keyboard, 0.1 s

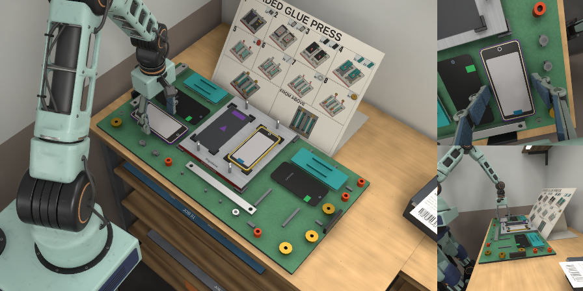R -149 1098 970, 0 100 0, -66 0 -75, 84. Base. Camera 1137, 1 78 62, 100 -1 0

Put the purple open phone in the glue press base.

> e1 x19
